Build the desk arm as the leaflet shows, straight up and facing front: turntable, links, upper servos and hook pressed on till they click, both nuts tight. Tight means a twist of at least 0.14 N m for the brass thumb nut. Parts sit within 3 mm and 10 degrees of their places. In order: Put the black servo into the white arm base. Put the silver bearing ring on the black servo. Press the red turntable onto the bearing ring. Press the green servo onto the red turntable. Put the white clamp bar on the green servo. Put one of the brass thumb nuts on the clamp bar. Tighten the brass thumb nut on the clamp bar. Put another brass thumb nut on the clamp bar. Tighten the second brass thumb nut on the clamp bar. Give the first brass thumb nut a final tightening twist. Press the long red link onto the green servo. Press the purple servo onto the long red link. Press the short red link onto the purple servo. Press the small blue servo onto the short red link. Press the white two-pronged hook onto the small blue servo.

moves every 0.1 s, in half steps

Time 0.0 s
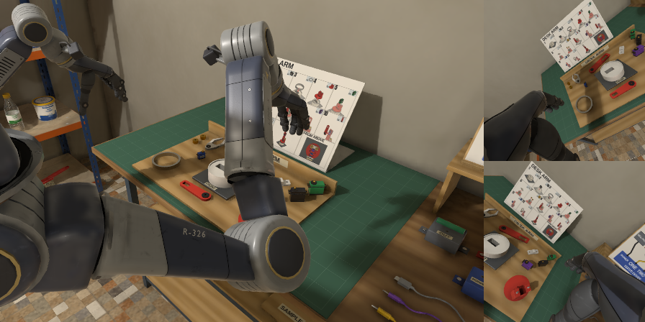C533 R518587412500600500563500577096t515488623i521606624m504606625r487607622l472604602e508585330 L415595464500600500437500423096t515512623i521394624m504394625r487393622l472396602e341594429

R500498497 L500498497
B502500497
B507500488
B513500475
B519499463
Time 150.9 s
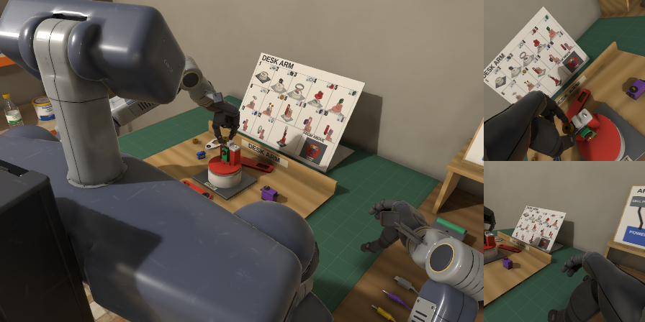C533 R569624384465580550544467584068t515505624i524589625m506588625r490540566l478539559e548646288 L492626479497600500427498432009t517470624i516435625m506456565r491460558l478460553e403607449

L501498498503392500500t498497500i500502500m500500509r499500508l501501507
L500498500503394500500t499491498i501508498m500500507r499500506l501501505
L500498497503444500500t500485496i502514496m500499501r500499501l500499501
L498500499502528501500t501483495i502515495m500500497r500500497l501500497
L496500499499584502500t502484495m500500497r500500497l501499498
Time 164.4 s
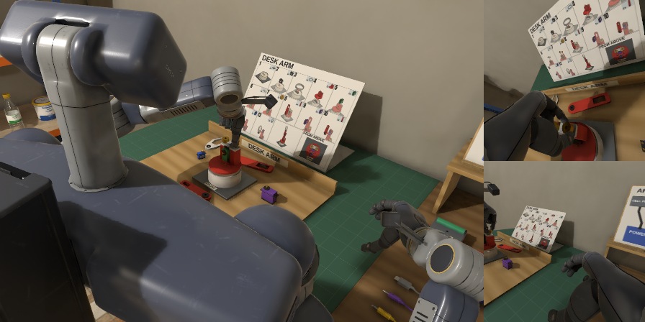C533 R570624384465580550544467584068t515505624i524589625m506588625r490540566l478539559e549646288 L500624472496600502486502401006t515467624i515437625m507455562r490458556l478458551e423598451

L496506499
hold
hold
L497500500498500496500
L496500502495506493500t499490497i502512496r500499500
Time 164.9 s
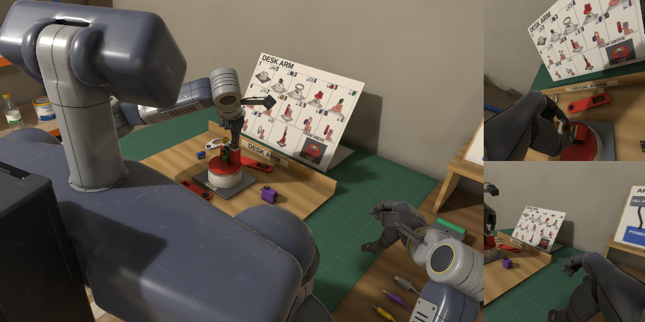C533 R570624384465580550544467584068t515505624i524589625m506588625r490540566l478539559e549646288 L500625472498600501485501401006t515467624i515437625m507455562r490458556l478458551e422599451

L496500502495544496500
L494500500498584499500e429528500
L494500500500600500500t500488497i502512496
L496500499500604500500t500487496i503514496
L497500500498602499500e468534494
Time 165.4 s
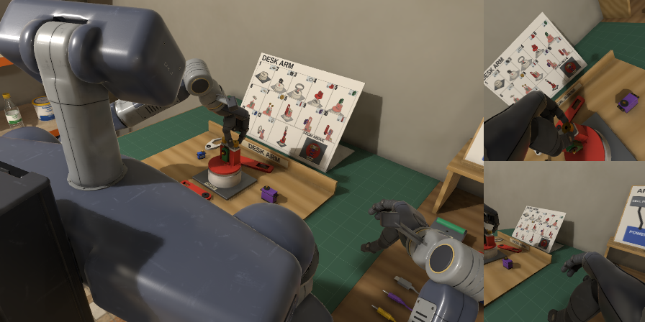C533 R569624384465580550544467584068t515505624i524589625m506588625r490540566l478539559e549646288 L499625472499600500418499443006t515467624i516438625m507455562r490457556l478458551e408606450

L499500502500598497500t500489497i502511497
L498500499500566497500t500495499i500505499
L498500499t500501500i499499500
L498500499500472500500t499502500i499498500
L498500499500426500500t500499500i500501500e490476502
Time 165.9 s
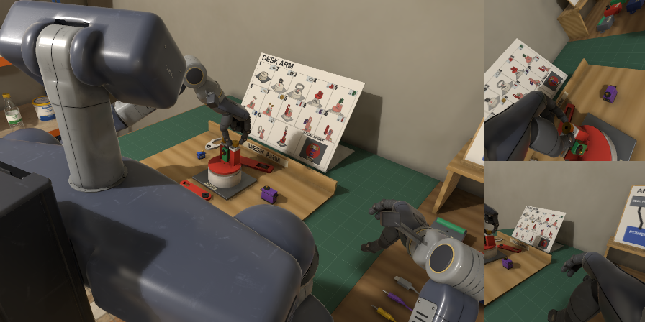C533 R570624385465580550544467584068t515505624i524589625m506588625r490540566l478539559e549646288 L499625472499600500408500462010t515470624i515436625m507455562r490457556l478458551e407609450

L498500499500402500500t500499500i500500499
L498498499500396500500t500499500i499500500m500501503r500501502l500501502
L500498497500396500500t500494499i500505499m499502511r500503509l501503508
L500498497501396498500t501488496i501511497m499501508r500502506l501502505e571464503
L498498499503450500500t502483495i503517495m500500501r500500501l501500500
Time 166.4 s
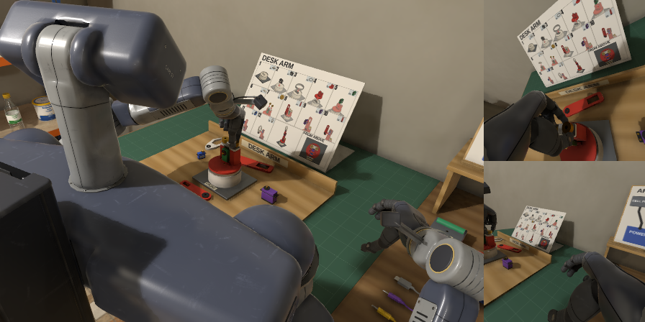C533 R570624385465580550544467584068t515505624i524589625m506588625r490540566l478539559e549646288 L500625472500600500475501403006t514467624i515437625m506457571r490460563l479461557e417600451

L498498499502536501500t503486495i502514495m500500497r500500497
L496498499499590502500t503489497i502511497m500500497r500500497
L496498499499604502500t501492498i501508498m500500497r500500497l500500498e441532495
L498498499498604499500t500491497i502510497m500500497l500500498
L500498500498600499500t499490497m500500497r500499498l500499498
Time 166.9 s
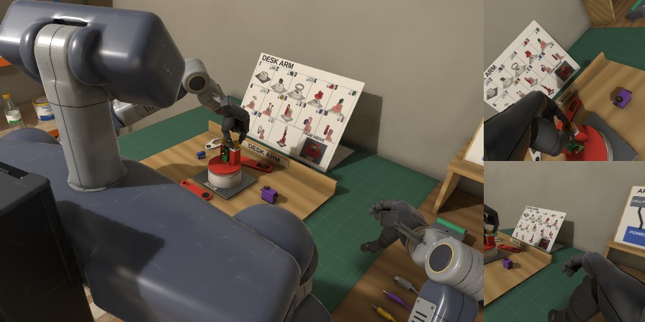C533 R569624385465580550544467584068t515505624i524589625m506588625r490540566l478539559e549646288 L499625473499600500412499453005t516467624i515437625m507457565r490459558l479460553e407606450

L500498500500580497500t500494498i501506498m500500499
L500498497501542498500t500499500i499500500m500500502r500500501l500500501
L498498496500494500500t500501500i500498500m500500502
L497498497500442500500t500502500i500497500e489482501
L498498499500410500500t500500499i500499500
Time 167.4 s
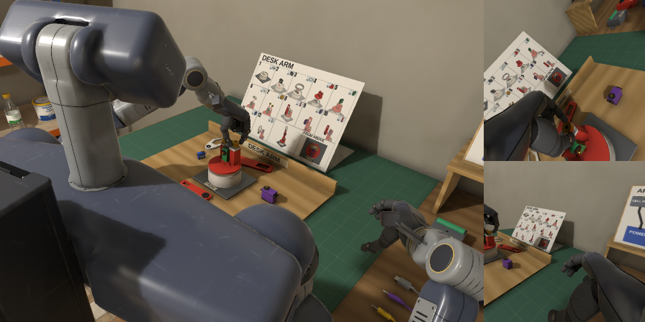C533 R570624385465580550544467584068t515505624i524589625m506588625r490540566l478539559e549646288 L499625472499600500413499451009t516470624i515435625m507457566r491459559l478460553e406608450

L498498499500398500500t501500500
L498500499500396500500t499499500i500503500m500500508r500501507l500501506e545460506
L500500500502396501500t499496499i500504499
L498498499503422500500t500489497i502510497m500500503r499500503l501500502
L498498499503500500500t502483495i503515495m500500497r500500497l501499498
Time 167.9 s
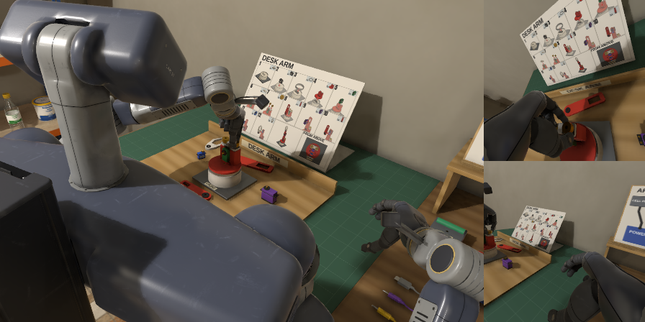C533 R570624384465579550544467584068t515505624i524589625m506588625r490540566l478539559e549646288 L500625472500600500473501404006t514468624i516437625m507457572r490460564l479460558e417599451

L497498500499572502500r500500497e446518499
L494498500499600502500t502486496i501513496m500500497r500500497l500500498
L497498497500604500500m500500497r500500497l500500498
L500498497501602498500i502514495m500500497l500500498
L498498499500594497500t500489497i502511497
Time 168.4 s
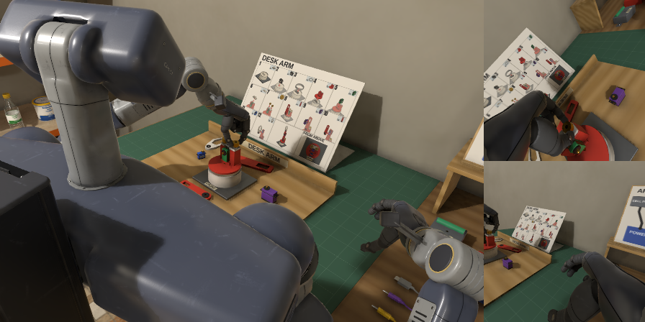C533 R569624385465580550544467584068t515505624i524589625m506588625r490540566l478539559e549646288 L499625472499600500407500463005t516467624i516437625m507457567r490460560l479460554e406607450

L498498499500558497500t500496499i501503499m500500501r500500501l500500501e507508501
L498498499500514500500t500501500i500499500m500500502
L498498499502462501500t500502500i500498500
L500500497500418500500t500499500i500501500
L497500497500398500500t500499500i499500500
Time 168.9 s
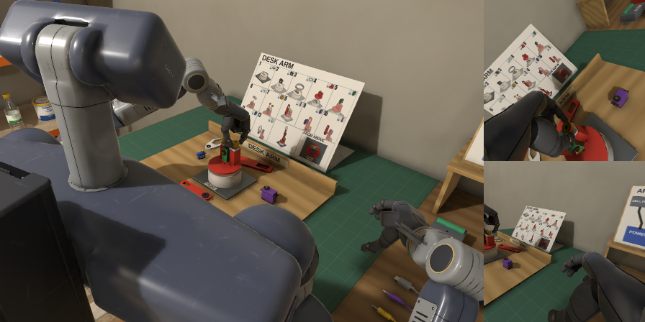C533 R569624384465580550544467584068t515505624i524589625m506588625r490540566l478539559e549646288 L499625472500600499419499441008t516469624i516435625m507457568r490460561l478460555e406606450

L498498499500394500500t499498499i499499500m499500506r500500505l500501504
L500498500503392500500t500492498i501506499m499500504r500499504l501501503
L500498500503402500500t501486496i502513497m500499500r499499500l501500500
L498498499502474501500t502483495i502515495m500500497r500500497
L498498499500558503500i502515495m500500497r500500497l500500498
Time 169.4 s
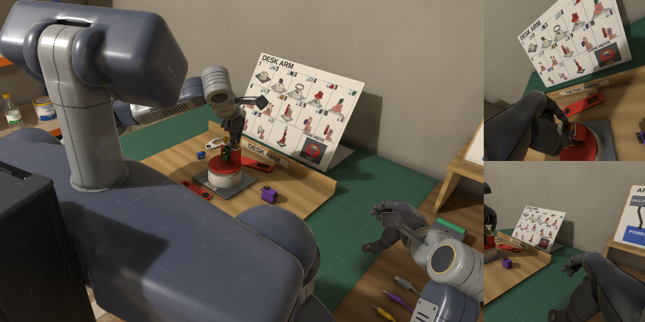C533 R570624384465579550544467584068t515505624i524589625m506588625r490540566l478539559e549646288 L500625472499600500465500406004t515466624i515437625m506457570r490460562l479460556e417600451

L494500500499596502500t502487496i502512496m500500497r500500497l500500498e434530497
L493498499500604500500t501489497i502511497m500500497r500500497l500500498
L497498497500604500500t500487496i502512496m500500497l501499498
L501498498498600499500t500488496i502511496r500500498l500500498
L500498500500570497500t500494499i501505499m500500499r500500499l500500499
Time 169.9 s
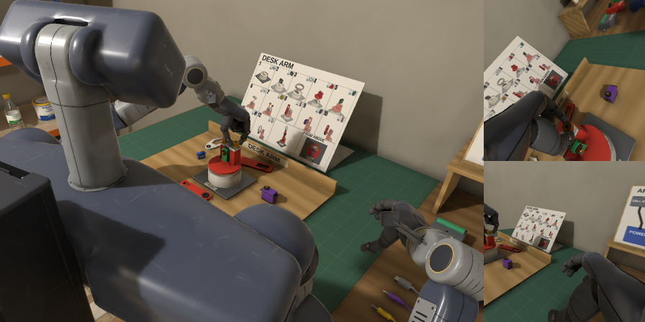C533 R570624385465580550544467584068t515505624i524589625m506588625r490540566l478539559e549646288 L499625473499600500404499473005t516467624i516437625m506457566r490460559l479460553e407608450

Lt500501500i500499500m500500502r500500501l500500501
L497498497500476500500t500502500i500498500m500500502e492490501
L497500497500428500500t500499500i500501500
L498500499500404500500t500499500i499500500
L498498499500398500500i500501500
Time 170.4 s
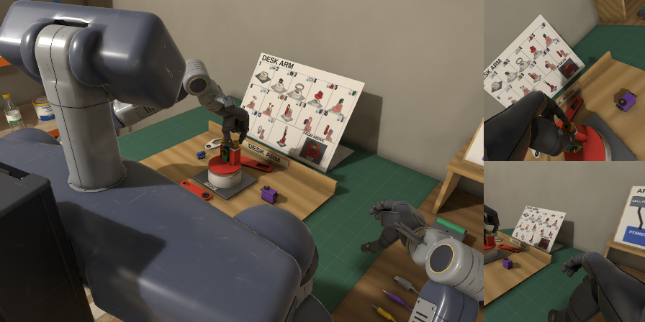C533 R569624384465580550544467583068t515505624i524589625m506588625r490540566l478539559e549646288 L499625472500600499428499431008t516469625i515435625m506457568r491460560l479460554e407606450

L501498498502396501500t500494498i501504499m500500506r500500505l500501505e554458507
Re502498501 L500500500502394501500t500488496i501510497m500500503r500499503l500501503
L498498499503442500500t501483494i502515495m500499499r499499499l500500499
R498500499500500500500 L498496499502528501500t503484495m500500497l501499498
L494498500499586502500t503488497i502512497m500500497r500500497l501499498
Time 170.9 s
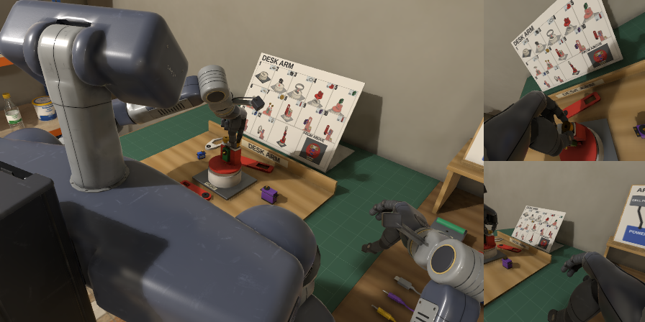C533 R570624384465579550544467584068t515505624i524589625m506588625r490540566l478539559e549646288 L500625472499600500454499411004t516466624i516437625m507457569r490459561l479460555e415599451

L494498500500602500500t502490497i501510497m500500497r500499497l501499498
L498498499501604498500t500491497i501509497m500500497e458536493
L500498500500602500500t499489497i501511497m500500497r500499497l500500498
L498498499498584499500t499487496i502512496m500500497l500500498
L500496497500546497500t500485495i503514496m500499498r500499498
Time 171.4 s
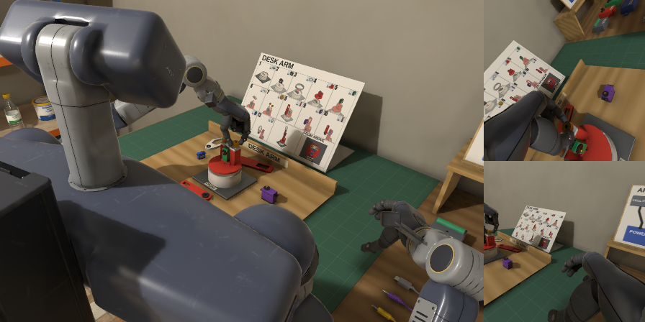C533 R570624385465580549544467584068t515505624i524589625m506588625r490540566l478539559e549646288 L499625473500600500403500477005t516466624i515437625m507456564r490458557l479459552e407608450

Lt500488496i502512497l500499498
Lt499493498i501506498m500499499
Lt499496499i500503499m500499500
L498498499t499498499i500502499l500500501
R498498499 Lt500499500i500501500m500501500l500500501
L498498499500486500500t500501500i501500500m500501500
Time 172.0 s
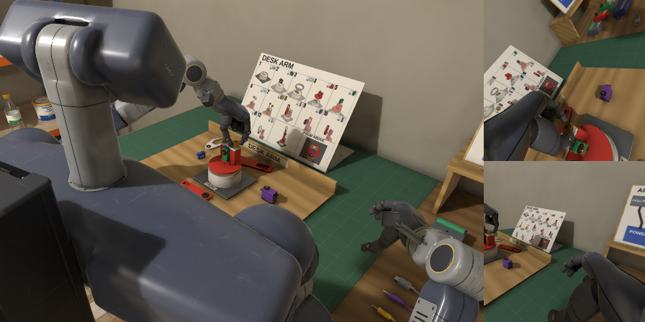C533 R570624385465580550544467584068t515505624i524589625m506588625r490540566l478539559e549646288 L499625472500600500402500479007t516467624i515436625m507455563r490457556l478458551e407609450

L498498499500446500500t501502500i501498500e489482501
L496498499500412500500t501500500i500499500
L497498497500400500500
L500500497500396500500t499500500i499503500m499501511r500502510l501503508
L501500498500394500500e566458506
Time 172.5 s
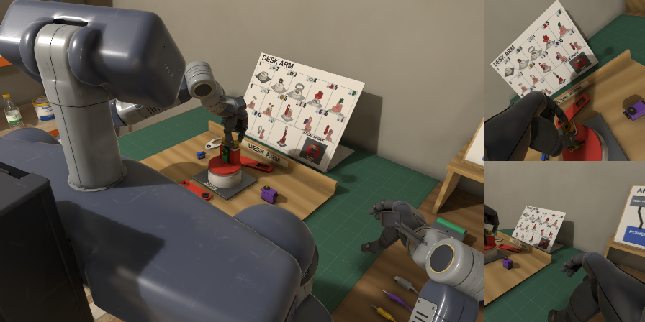C533 R570624384465580550544467584068t515505624i524589625m506588625r490540566l478539559e549646288 L499625472500600500444500417008t516469624i515435625m506457566r490458559l478459553e410602451

L500498500502414501500t499496499
L497498500502492501500t501488497i501508498m500499500r499500500l500499500
L496500499499568502500t502482494i502514495m501500497r500500497l501500497e450518500
L493500499499600502500l501500497
L496498499500606500500t501486496i502513496m500500497r500500497l501499497
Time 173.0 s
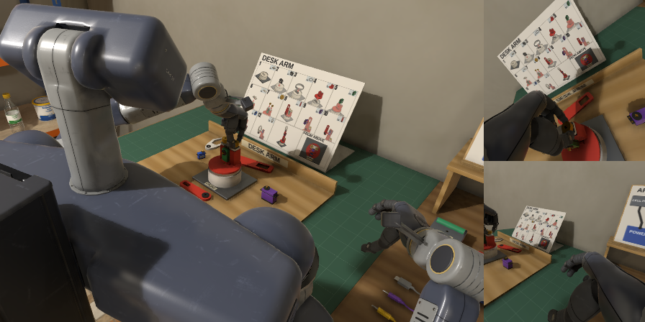C533 R569624385465579550544467584068t515505624i524589625m506588625r490540566l478539559e550647288 L499625472499600500437499423004t516466624i515437625m507457571r490460563l479461557e409602451

L500498500500604497500t500486496i503514496m500500497r500500497l501500497e471536494
L500498500500596497500t500488497i502512497l500500498
L498498499500562497500t500495499i501504499m500500501r500500501l500500501
L498498499498520499500t500500499i499499500m500500502l500500502
L498500499500466500500t500501500i500498500e500502500
